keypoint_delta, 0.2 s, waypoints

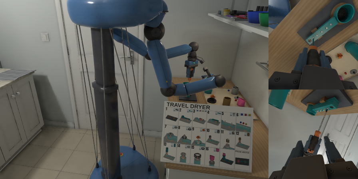R 483 526 1303, -19 34 92, -77 52 -36, 56. L 435 528 1406, 0 100 0, 86 0 50, 31. Base. Camera 1547, 0 42 91, 100 0 0

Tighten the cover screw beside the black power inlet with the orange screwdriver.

R500500500 L500501500474500483525500518 B500500500
